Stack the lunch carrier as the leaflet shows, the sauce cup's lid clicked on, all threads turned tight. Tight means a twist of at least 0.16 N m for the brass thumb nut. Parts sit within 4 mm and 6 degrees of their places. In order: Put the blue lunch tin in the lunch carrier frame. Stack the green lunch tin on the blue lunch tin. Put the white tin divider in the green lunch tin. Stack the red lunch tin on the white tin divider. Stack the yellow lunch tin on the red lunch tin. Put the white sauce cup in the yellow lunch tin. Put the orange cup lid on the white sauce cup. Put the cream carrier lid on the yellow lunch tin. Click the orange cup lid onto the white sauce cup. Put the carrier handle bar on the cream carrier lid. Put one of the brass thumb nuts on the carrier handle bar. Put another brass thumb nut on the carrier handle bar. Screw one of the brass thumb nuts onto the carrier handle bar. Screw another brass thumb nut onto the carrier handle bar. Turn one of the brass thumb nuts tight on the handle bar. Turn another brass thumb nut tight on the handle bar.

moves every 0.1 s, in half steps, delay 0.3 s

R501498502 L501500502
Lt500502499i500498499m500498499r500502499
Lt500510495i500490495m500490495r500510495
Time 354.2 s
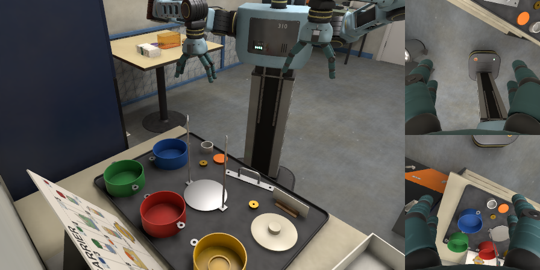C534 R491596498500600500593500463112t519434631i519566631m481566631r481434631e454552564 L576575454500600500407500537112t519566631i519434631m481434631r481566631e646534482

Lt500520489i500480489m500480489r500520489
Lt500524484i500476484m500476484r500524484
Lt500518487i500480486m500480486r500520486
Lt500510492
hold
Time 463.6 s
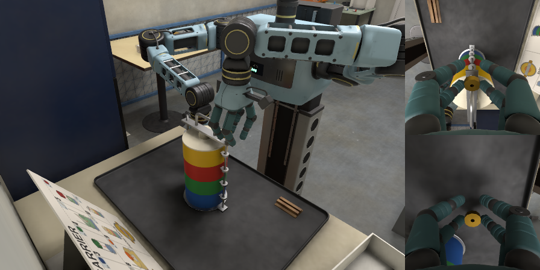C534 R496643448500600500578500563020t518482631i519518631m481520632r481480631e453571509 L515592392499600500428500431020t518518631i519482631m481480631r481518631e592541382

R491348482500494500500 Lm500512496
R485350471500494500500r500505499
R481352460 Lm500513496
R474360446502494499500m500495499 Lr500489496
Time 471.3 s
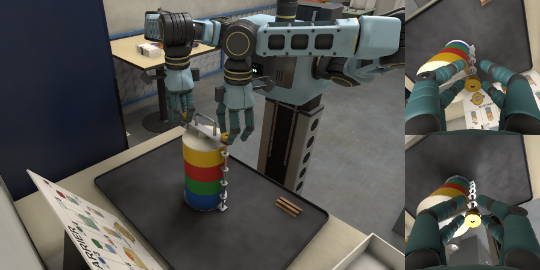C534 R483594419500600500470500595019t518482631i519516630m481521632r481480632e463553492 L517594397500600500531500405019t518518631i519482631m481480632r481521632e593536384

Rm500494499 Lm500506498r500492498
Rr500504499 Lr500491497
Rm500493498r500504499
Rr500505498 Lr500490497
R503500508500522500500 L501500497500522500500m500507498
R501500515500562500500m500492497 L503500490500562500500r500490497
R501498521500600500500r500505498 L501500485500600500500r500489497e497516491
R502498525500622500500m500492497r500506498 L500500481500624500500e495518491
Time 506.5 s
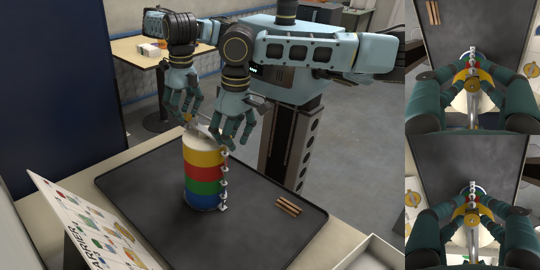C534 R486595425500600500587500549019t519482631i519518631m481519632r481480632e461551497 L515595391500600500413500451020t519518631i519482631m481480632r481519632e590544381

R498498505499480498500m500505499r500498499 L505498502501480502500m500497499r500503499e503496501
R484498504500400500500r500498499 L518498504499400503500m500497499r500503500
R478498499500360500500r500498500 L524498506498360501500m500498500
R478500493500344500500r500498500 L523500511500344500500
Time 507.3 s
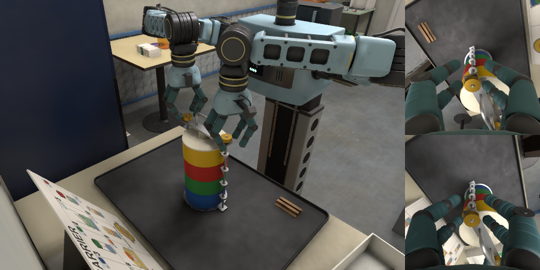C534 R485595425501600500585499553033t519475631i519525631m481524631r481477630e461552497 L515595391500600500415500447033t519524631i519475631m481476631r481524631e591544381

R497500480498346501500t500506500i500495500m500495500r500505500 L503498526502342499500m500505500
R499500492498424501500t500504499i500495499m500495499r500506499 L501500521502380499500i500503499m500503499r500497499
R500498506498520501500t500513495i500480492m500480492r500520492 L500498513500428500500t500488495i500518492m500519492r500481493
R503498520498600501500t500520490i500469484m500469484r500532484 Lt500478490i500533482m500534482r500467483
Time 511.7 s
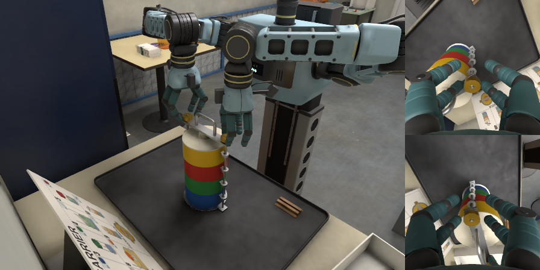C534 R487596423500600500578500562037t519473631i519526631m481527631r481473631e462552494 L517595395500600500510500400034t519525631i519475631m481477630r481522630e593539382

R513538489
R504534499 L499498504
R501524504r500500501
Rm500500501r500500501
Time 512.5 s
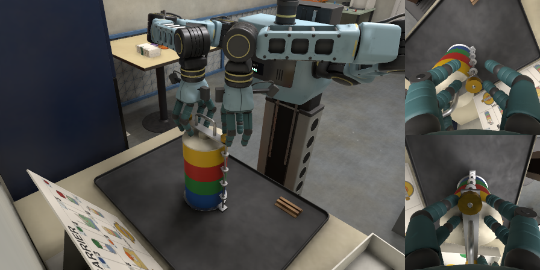C534 R492601417501600498573501569038t519473631i519527631m481526630r481472630e465555489 L517595396500600500510500400034t519525631i519475631m481475631r481524631e592539382

Rr500502502
Rm500502503
L499500498
L499500496
hold
L499500496
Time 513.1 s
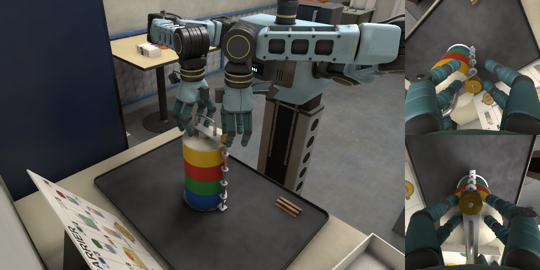C534 R492601417501600498573501569038t519473631i519527631m481526631r481473631e465555489 L517595396500600500510500400034t519525631i519475631m481475631r481524631e592539382

hold
Rm500502502
hold
hold
Rm500503502 Lt500491500i500509500m500510500r500491500
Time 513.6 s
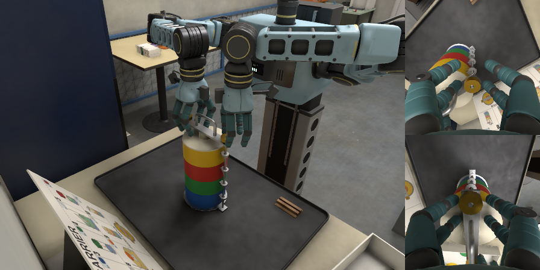C534 R492601417501600498573500569038t519473631i519527631m481527631r481473631e465555489 L517595395500600500510500400033t519525631i519475631m481475631r481524631e592539382

Lt500496499i500507499m500507498r500494499
L499500498500502500500t500483494i500525490m500525490r500475490
L499500496500510500500t500495500i500504500m500501500r500501500
L497498491500548500500t500499502i500500502m500499501r500502501
L496498484500594500500t500504502i500495503m500503499r500497500
Rr500502501 L493500479500630500500t500487494i500520490m500527488r500474489
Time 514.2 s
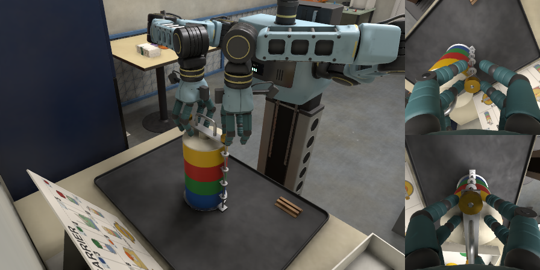C534 R492601417502600498573500569038t519473631i519527631m481527631r481473631e465555489 L517595395500600500506500400007t519513629i519490628m481480631r481519630e592539382

Rm500503501 L490502478500648500500t500474484i500538472m500544471r500457472e495518493
L486500479500654500500t500471479i500540463m500549460r500451460
L483500483500648500500t500479486i500529474m500546465r500455466
L487500488500610500500t500485491i500522483m500540474r500461475
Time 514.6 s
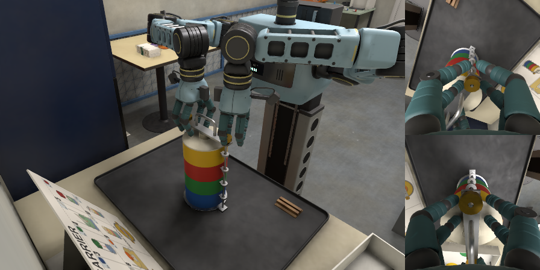C534 R492601417501600498573500569038t519473631i519527631m481527631r481473631e465555489 L516595393500600500453500412000t519508627i519498625m481481631r481518630e591542381

Rm500503502 L493500492500566500500t500489493i500518487m500537478r500465479
Rr500501501 Lt500496497i500508493m500528485r500473486
L499500496498512501500t500509502i500489502m500510496r500492496
Lt500519505i500475506m500496500r500506500
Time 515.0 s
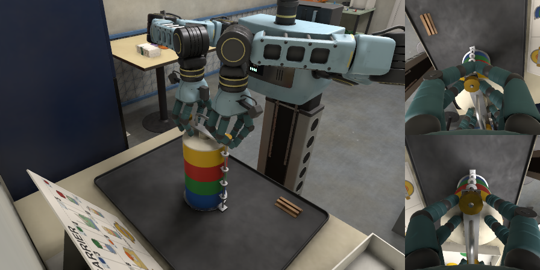C534 R492601417501600497573501569038t519473631i519527631m481527631r481473631e465555489 L514595391501600500409501459000t519508626i519498625m481481631r481517630e589545380

Lt500519505i500475507m500494501r500508501
Lt500512503m500494501r500508501
Lt500503501i500492502r500505501
L500500500i500498500m500498500r500501500
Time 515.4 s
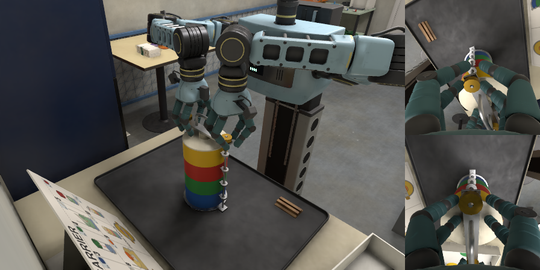C534 R492601417501600498573501569038t519473631i519527631m481527631r481473631e465555489 L514595390500600500407500464028t519524631i519480629m481478631r481521630e589545380

Lt500499500
L503500501500494500500t500499500i500501500m500501500
L506500504500460500500
L512500509501422502500t500499499
L515500512501392502500i500501500e516486503
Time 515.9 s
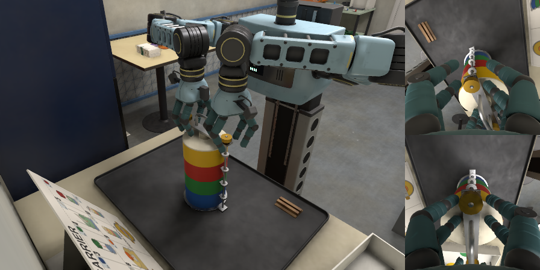C534 R492601417501600498573501569038t519473631i519527631m481527631r481473631e465555489 L514595390500600499407500464038t519527632i519473631m481474631r481525631e589545380

L516500515500376500500t500499500i500501500e515482505
L512500517502370499500t500499500e509478507
L509500518502374499500t500495500i500506500m500506499r500494500
L505500513502408499500t500488500i500512500m500506500r500489500
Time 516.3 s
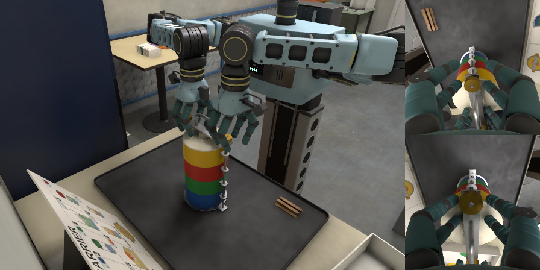C534 R492601417501600498573501569038t519473631i519527631m481527631r481473631e465555489 L516595392500600499428499430036t519526631i519474631m481475631r481525631e592543381

Rr500500501 L503502508500446500500m500506500
L501502502500478500500t500495500i500505500m500505500r500498500
L500502500500500500500m500502500r500497499
L498502494500540500500t500494497i500510496m500512495r500487495
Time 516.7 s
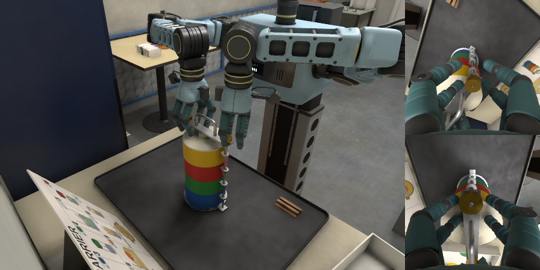C534 R492601417501600498573501569038t519473631i519527631m481527631r481473631e465555489 L517595394500600500484500401017t519516631i519483631m481480631r481520632e592540382

L495500487500580500500t500486493i500522489m500525489r500474488
L492500484500612500500t500478488i500532480m500536479r500462478
L488500483500626500500t500481489i500528480m500539475r500459474
Rm500504502 L486500484500632500500t500489494i500517489m500532482r500466481e484514497
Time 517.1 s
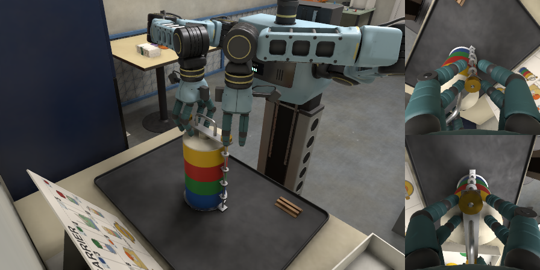C534 R492601417501600498573501569038t519473631i519527631m481527631r481473631e465555489 L517595394500600500470500404000t519509628i519493628m481482631r481519631e592541381

L483500487500628500500t500496498i500508495m500524489r500475488
L487500492500596500500t500502501i500499500m500515494r500484494
L492500496500558500500t500505502i500494502m500510497r500489496
L497500497500528500500t500508503i500491503m500506498r500493498
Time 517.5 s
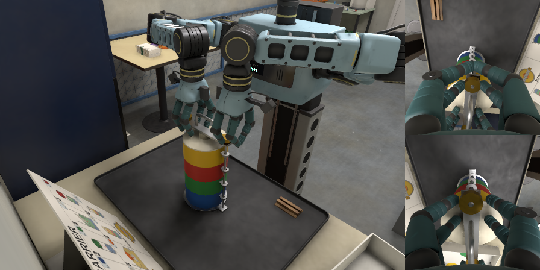C534 R492601417501600498573501569038t519473631i519527631m481527631r481473631e465555489 L515595391500600500422500438000t519507627i519496626m481482631r481518631e590544380

Lt500513503i500485504m500499499r500500499
Lt500514503i500482504m500495500r500505500
Lt500510501m500494500r500505500
Li500492501r500505500
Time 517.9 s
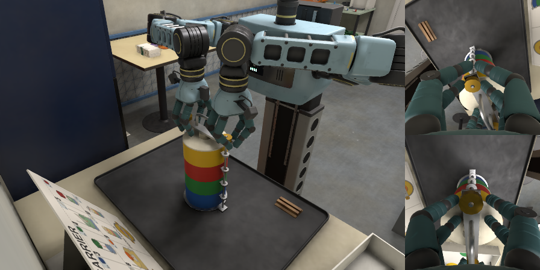C534 R492601417501600498573500569038t519473631i519527631m481527631r481473631e465555489 L514595390500600500406500466008t519514629i519490628m481481631r481520631e590545380

Lr500502500
Li500499500m500499500
Rr500499501
L500500500500496500500t500499500i500501500
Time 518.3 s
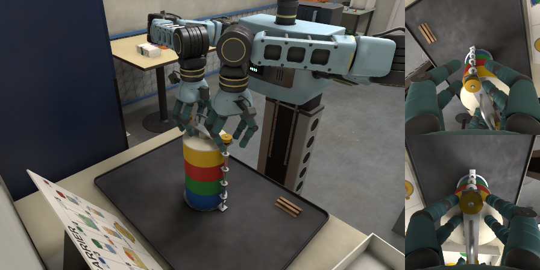C534 R492601417501600498573500569038t519473631i519527631m481527631r481473631e465555489 L514595390500600500405500468035t519526631i519475631m481475631r481525631e590545380

L503500503500474500500
L508500504500448500500
L510500505500426500500
L511500507500420500500t500494500i500506500m500506500r500494500
L506502506500438500500t500496499i500505499m500505499r500494499
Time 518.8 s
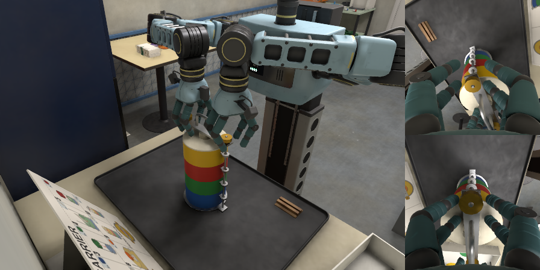C534 R492601417502600498573500569038t519473631i519527631m481527631r481473631e465555489 L515595391500600500409500458034t519525631i519475631m481475631r481525631e590545380

L503502503t500485495i500524491m500524491r500476491
Lt500496500i500505500m500505500r500495500
L500500500i500501502m500497502r500502501
L500500500500500500500t500501503i500496504m500497501
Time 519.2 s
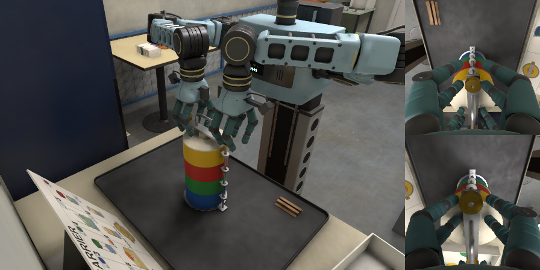C534 R492601417502600498573500569038t519473631i519527631m481527631r481473631e465555489 L516595392500600500430500429018t519518630i519483629m481481630r481520630e591544380

Lt500493498i500511496m500515495r500484495
Lt500479489i500532481m500536481r500464481
L497500499500508500500t500470479i500542463m500547463r500452462
L494500496500540500500t500479485i500531473m500544467r500455466e494498502
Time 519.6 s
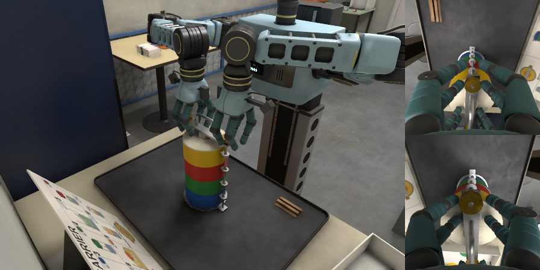C534 R492601417502600498573500569038t519473631i519527631m481527631r481473631e465555489 L516595392500600500431500427010t519514631i519488630m481481631r481520631e592544380

L489500493500570500500t500485491i500523482m500538475r500460474
L489500493500568500500t500491495i500515489m500531482r500468482
L492500496500546500500t500495497i500510493m500527486r500472486
Lt500500499i500502497m500520491r500479491
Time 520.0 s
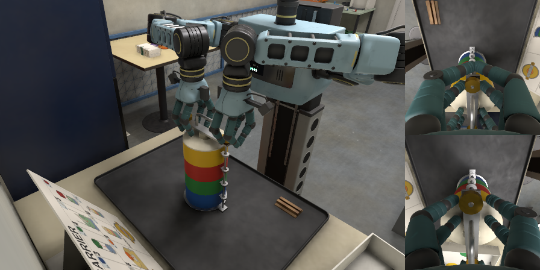C534 R492601417502600498573500569038t519473631i519527631m481527631r481473631e465555489 L515595391500600500417500444000t519508627i519498625m481483630r481518630e591544381

Rr500498502 L499500498500510500500t500511503i500486504m500505498r500494498
Lt500519504i500475506m500494500r500505500
Lt500517504m500493501r500507501
Lt500509502m500493501r500507500
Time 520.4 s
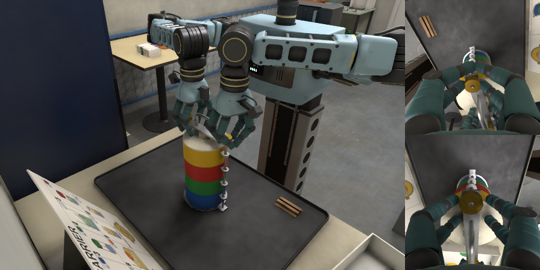C534 R492601417502600498573500569038t519473631i519527631m481527631r481473631e465555489 L515595391500600500410500456006t519514628i519492626m481481631r481519631e590544380

Rr500498501 Li500494501m500496500r500504500
Rm500504501 Lt500499500m500499500r500501500
hold
R499520503 L500500500500496500500t500501500i500498500m500498500r500501500
